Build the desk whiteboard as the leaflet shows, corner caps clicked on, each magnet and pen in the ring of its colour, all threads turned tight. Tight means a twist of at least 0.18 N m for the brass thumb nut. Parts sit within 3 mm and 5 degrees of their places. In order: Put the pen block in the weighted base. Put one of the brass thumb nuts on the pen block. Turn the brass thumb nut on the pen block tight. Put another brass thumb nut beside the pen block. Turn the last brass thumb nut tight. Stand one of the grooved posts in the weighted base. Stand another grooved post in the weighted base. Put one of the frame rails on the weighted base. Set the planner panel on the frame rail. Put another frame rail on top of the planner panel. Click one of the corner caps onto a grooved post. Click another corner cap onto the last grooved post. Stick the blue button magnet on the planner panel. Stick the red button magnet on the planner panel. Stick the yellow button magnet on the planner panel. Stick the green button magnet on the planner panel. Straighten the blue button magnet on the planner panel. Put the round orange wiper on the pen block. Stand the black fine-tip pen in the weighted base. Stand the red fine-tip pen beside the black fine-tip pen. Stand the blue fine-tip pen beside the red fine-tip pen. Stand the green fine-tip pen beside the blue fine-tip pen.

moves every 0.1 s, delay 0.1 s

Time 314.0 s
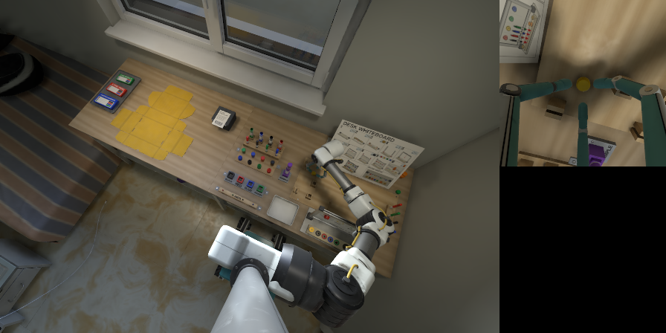C569 R595800363500600500440500420038t500474699i522512699m478513699e613705275

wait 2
R499506499
R499512499
R498517499
R499516500
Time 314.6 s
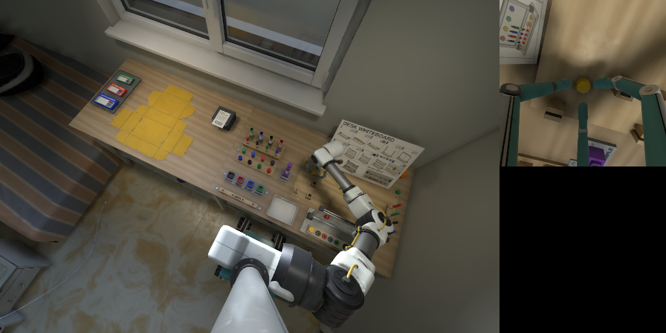C569 R595802363500600500440500420038t500474699i522512699m478513699e612707275

R498512500
R499508499
hold
R499501499
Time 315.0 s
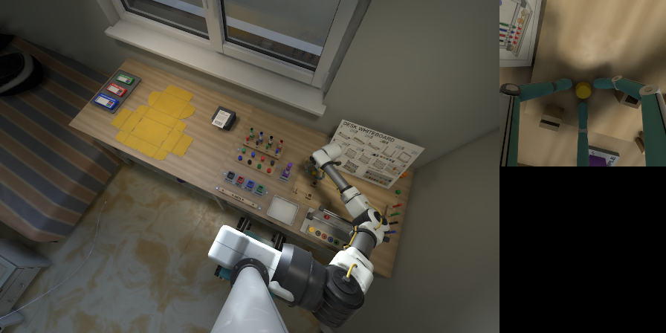C569 R595807362500600500440500420038t500474699i522512699m478513699e610708275

hold
hold
Rt500504500i496498500m503498500
hold
Rt500504500i496498500m503498500
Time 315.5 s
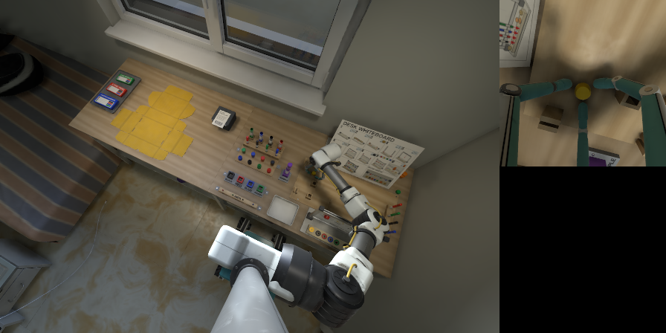C569 R595807362500600500440500420037t500475699i521512699m479513699e610708275

Rt500504500i496498500m503498500
Rt500504500i496498500m503498500
Rt500504500i496498500m503498500
Rt500504500i496498500m503498500
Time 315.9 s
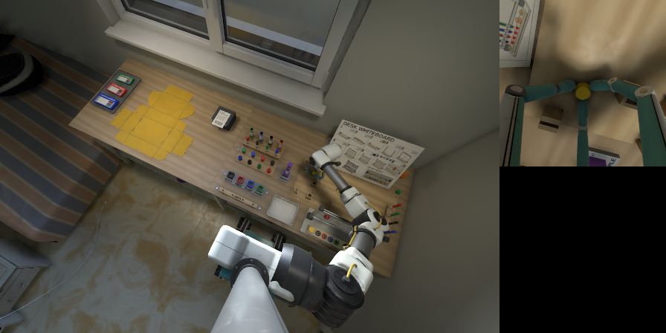C569 R595807363500600500440500420025t500481699i516509699m483510699e610708275

Rt500504500i496498500m503498500
Rt500503499i496497498m504498499
Rt500508497i488493495m512493496
Rt500514495i481488492m520489492
Rt500515494i480488491m521488491
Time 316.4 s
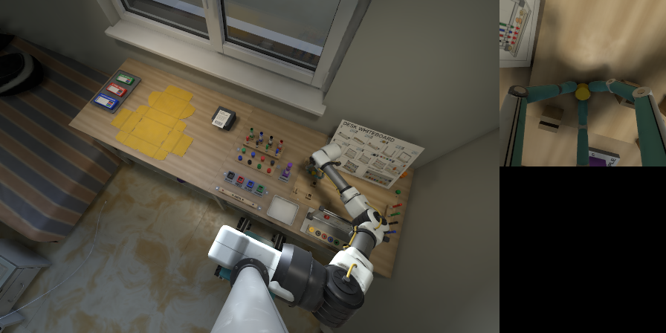C569 R595807363500600500440500420021t500483699i514508699m485509699e610708275

R499494500
R499485500t500514495i480489492m519488492
R497477498502500499500
R493474493506499497500
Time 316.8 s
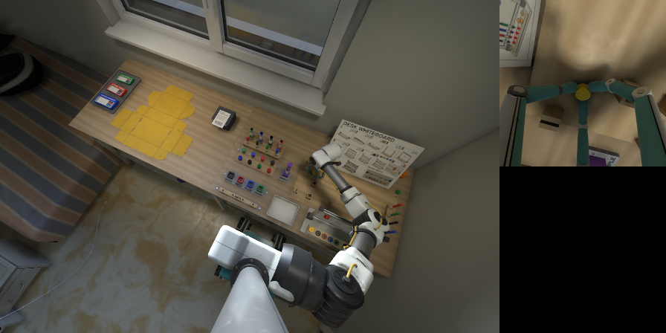C569 R595806363500600500440500420019t500485698i513508699m485509699e611707275

R485472484511498494500
R476468473514497493500
R466465462515497492500
R460465452515497492500
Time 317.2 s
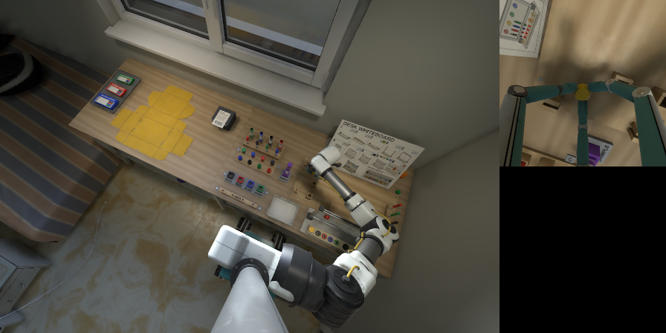C569 R591795358506599513442514419019t500485698i513508699m485509699e619707262

R457468444515498492500
R457472438515498492500
R459478434515499492500
R463484430515499492500
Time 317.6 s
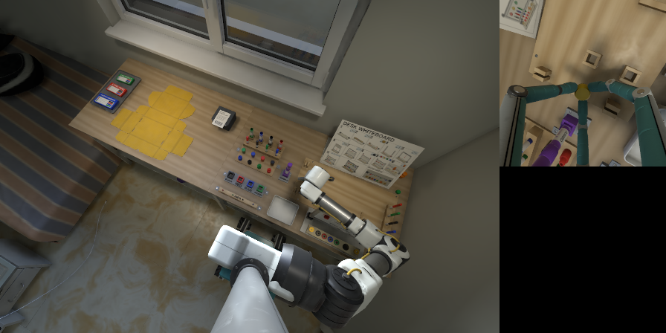C569 R579785343514595528446532422019t500485698i513508699m485509699e622709249

R469489427515499491500
R475492424516498490500
R483494423518498489500
R493496422520498488500
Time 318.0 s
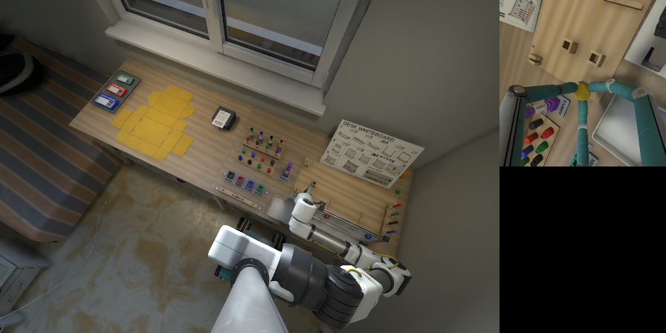C568 R569780320523586545452550428019t500485698i513508699m485509699e622713231

R506496423522498487500
R519495426524498486500t500513496i480490492m520488491
R532494432525498484500
R542493439526498484500
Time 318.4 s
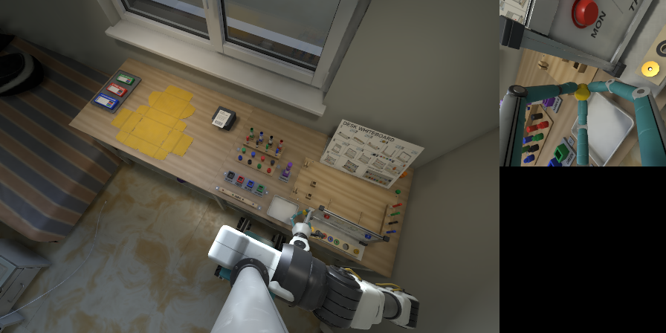C568 R571777296533568565462573443019t500485698i513508699m485509699e623708208

R551492447528498482500
R558491455530498481500e510473483
R556491467529498481500
R547493481527499482500
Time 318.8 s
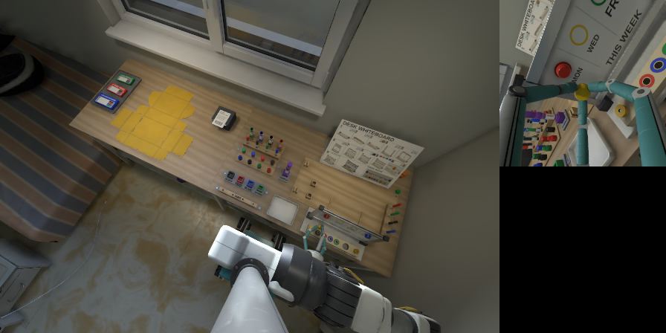C568 R590772277543531584482595474019t500484698i513508699m485508699e627695196

R534496496521499486500
R521498509513500491500
R513499514
R506499513
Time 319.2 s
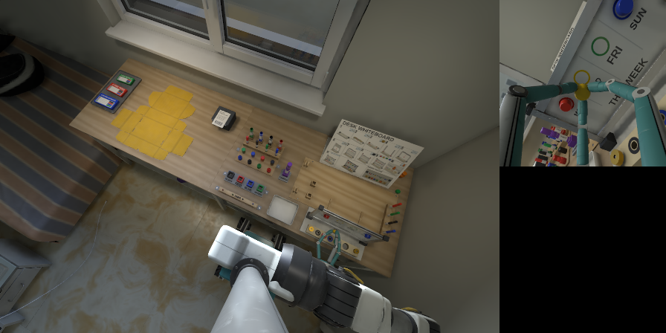C568 R601769275545505589497600496019t500484698i513508699m485508699e625698197

R503499508500501500500
R501499505
hold
R500499502
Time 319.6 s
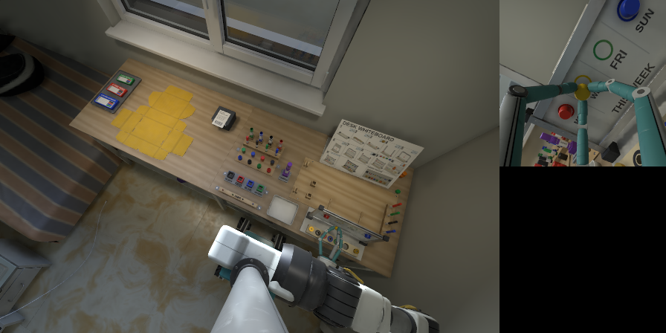C568 R603769278545503589498600497019t500484698i513508699m485508699e626698198

hold
hold
hold
R499499498499499501500
R499498496498498501500
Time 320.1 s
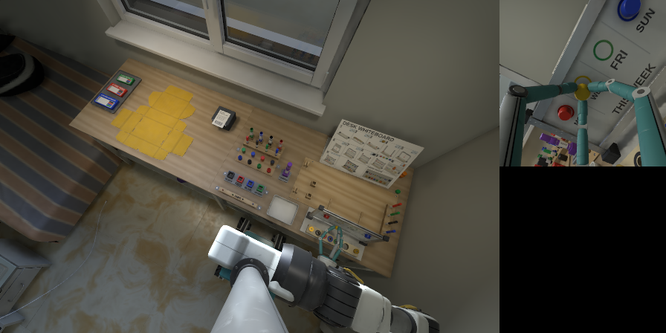C568 R604769279546504589498600497019t500484698i513508699m485508699e626698198

hold
R501499501
R507499516m521489491
R514499528
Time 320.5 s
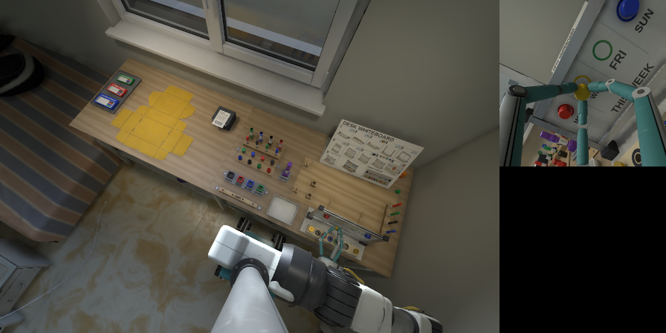C568 R604769278544506590497600495019t500484698i513508699m485508699e627697198

R512499525
R505499512
R498500499
R497499497
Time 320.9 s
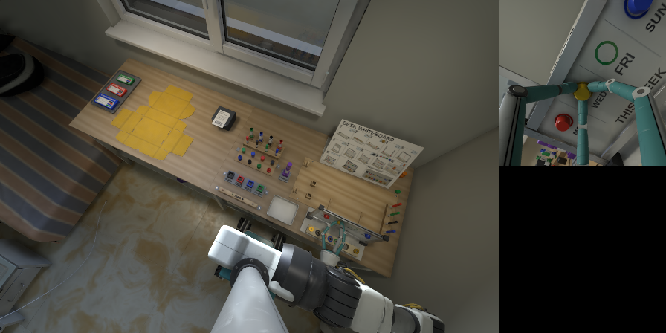C568 R607769285544505590497600496019t500484698i513508699m486509699e628696199

R497499497
R497499496
hold
hold
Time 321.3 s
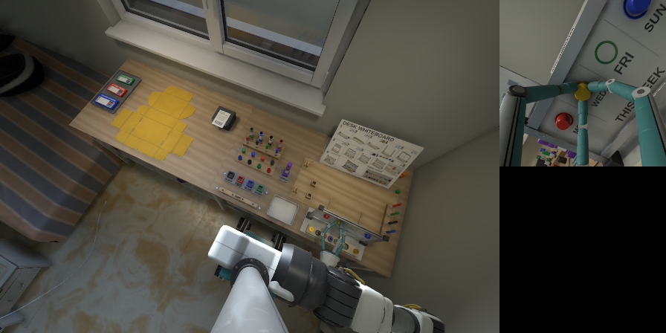C568 R607769284544506590497600495019t500484698i513508699m486509699e627696199

hold
R497499496
R495499492
R492499487
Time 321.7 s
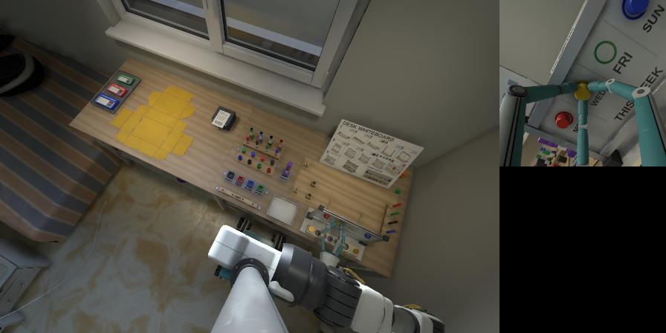C568 R606769282544506590497600495019t500484698i513508699m486509699e627696199

R491499485
R493499488
hold
R498499499
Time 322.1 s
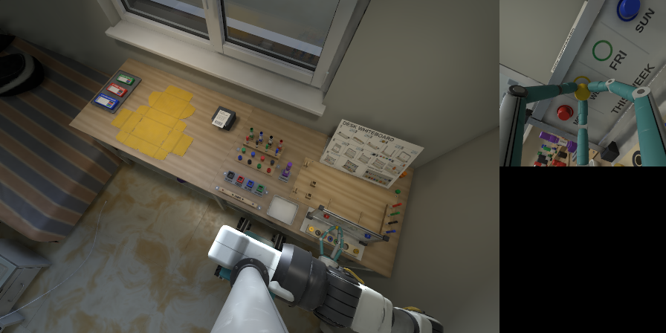C568 R604769278544506590497600495019t500484698i513508699m486509699e627696198

hold
hold
R498499499e501500503
R498499499501501500500
hold
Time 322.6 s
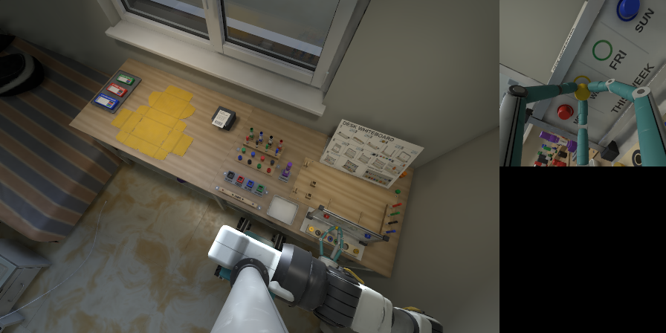C568 R604769278544506590497600495019t500484698i513508699m486509699e626697198

R500499503
R506499516
R512499528
R511499525
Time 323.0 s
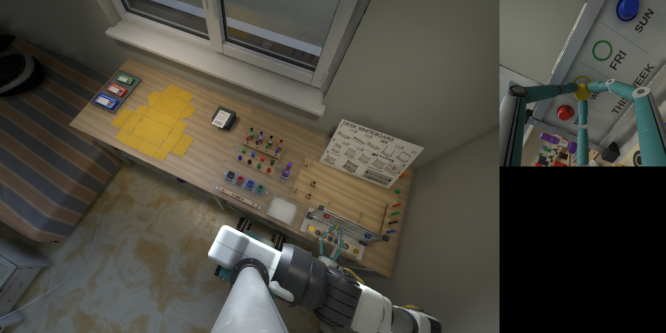C568 R604769280545505589497600496019t500484698i513508699m486509699e627697199

R505499512
R499499499
R498499497
R498499497
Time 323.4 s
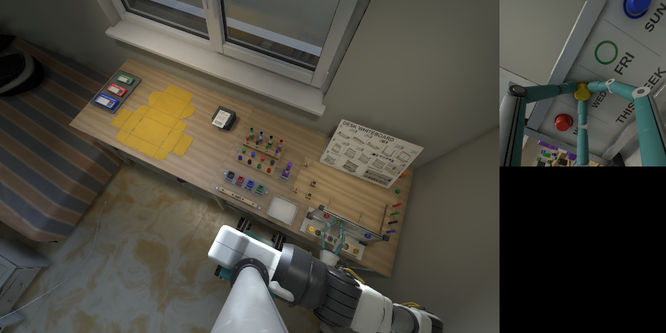C568 R607769285545505589497600497019t500484698i513508699m485509698e627697200

R497499496
hold
hold
Rt500513496i480491492m521488491
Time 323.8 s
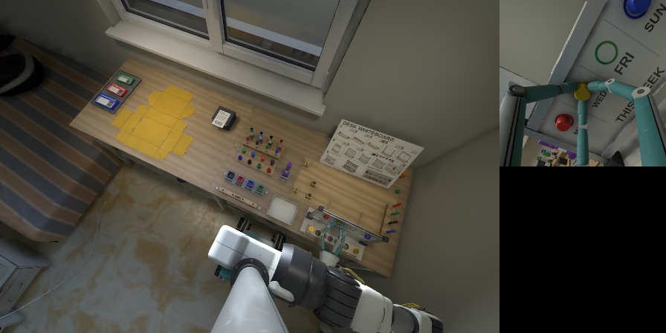C568 R607769284545505589497600496019t500484698i513507699m485509698e627697200

hold
hold
R500500502
R501501504
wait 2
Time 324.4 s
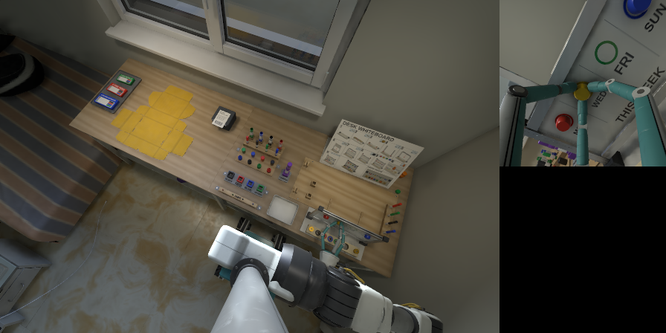C568 R607769284545505589497600496019t500484698i513507699m485508698e627697200

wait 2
Rt500507498i490496496m511494496
Rt500499500i500500501m500500501
Ri501500500m499500500
Rt500499500i501501500m499501500
Rt500498499i501501499m499501499
Rt500498500i502502500m498501500
Rt500496500i503502500m497502500
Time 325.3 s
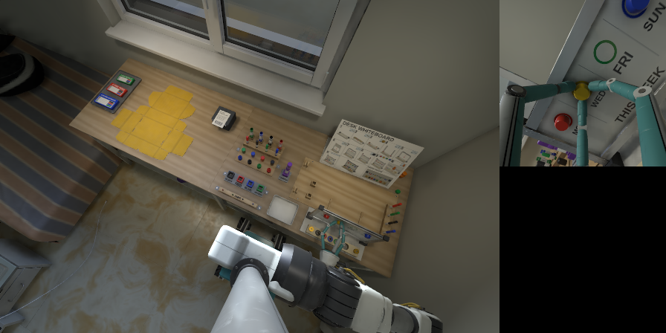C568 R607769285545505589497600496025t500481698i515508699m483509699e627697200

Ri505503500
Rt500497501
Ri503502501m498501501
Rt500499501
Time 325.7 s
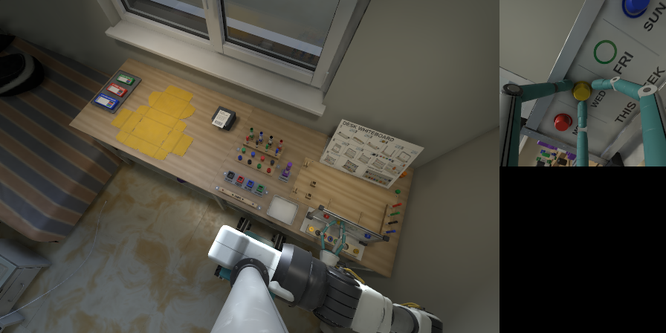C568 R607769285545505589497600496034t500477699i520512699m480511699e627697200

hold
R496499495t500499500
R492499487
R487498476501500502500
R484497468503501507500
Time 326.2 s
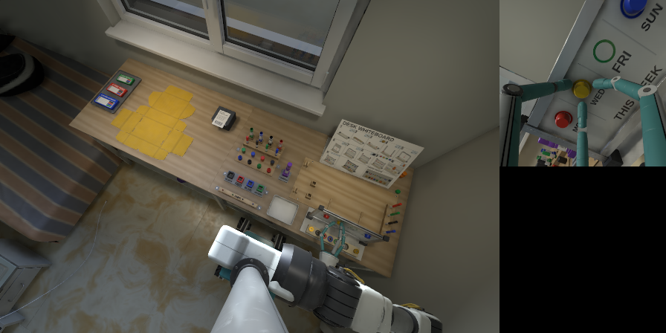C568 R606769282545505589497600496036t500476699i521512700m479512700e627697199

R485493463505501516500
R490487461507502524500
R500479465508504532500
R511470475508506538500
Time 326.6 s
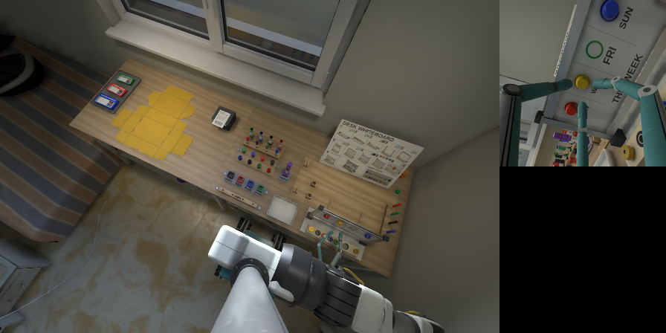C568 R602767270545509589477597502036t500476699i521512700m479512700e626695195

R524463490507508542500
R535458503506510544500
R543455515505513544500
R548452524504515545500
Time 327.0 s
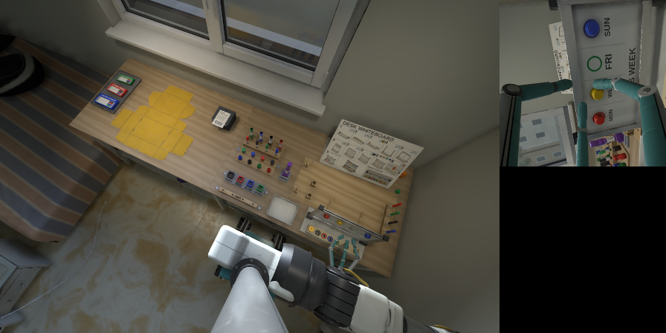C568 R610756266546524586434574514036t500476699i521512700m479512700e632675190

R551451531503517544500e499391489
R552451537503518542500e488395487
R552453541502520540500e478408484
R551454543501522538500
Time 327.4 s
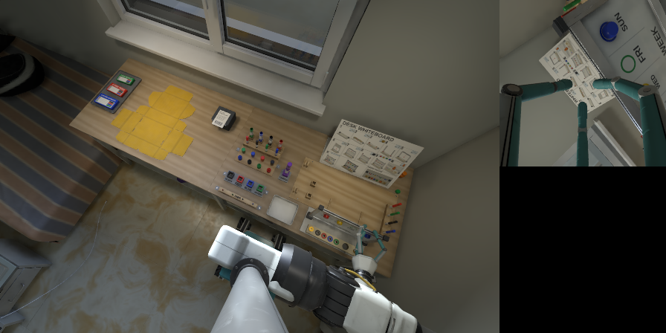C568 R628742276545545578411533532036t500476699i521512700m479512700e634640187

R548457544500523536500
R543461544500523533500
R538466543499523530500
R532470541499522528500e500472522
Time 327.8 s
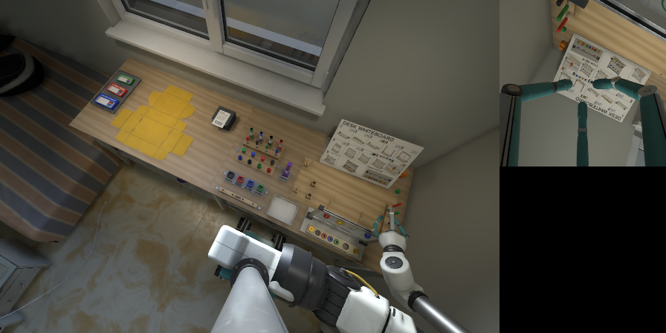C568 R645729290542563566417496556036t500476699i521512700m479512700e626618183

R527475539499522525500e504472533
R522478539499522522500e506471541
R517481540499524521500e505469551
R511484543499528522500e503466563
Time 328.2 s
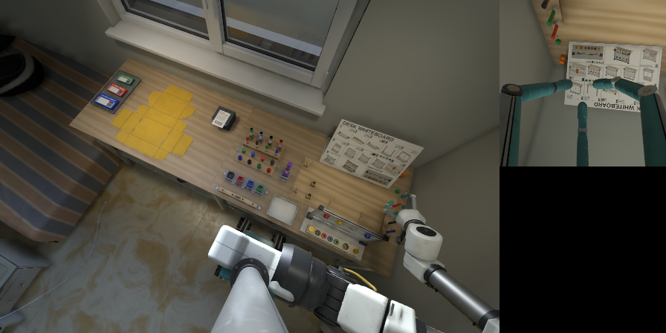C568 R654722302536576554439475575036t500476699i521512700m479512700e627608193

R501488548499532524500e499464576
R488494552499535525500e494466586
R472500553500537524500e496480579
R458505548500538522500e503501564
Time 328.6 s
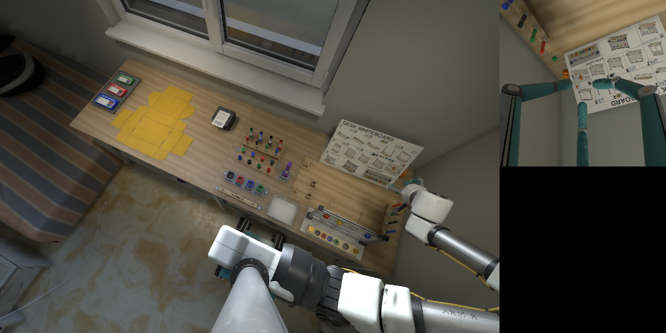C568 R655720317531586540480465591036t500476699i521512700m479512700e626595218

R448505540499538520500e512518544
R443501531499539519500e515526534
R445491523498541518500e512523527
R451479517498543516500e506515521
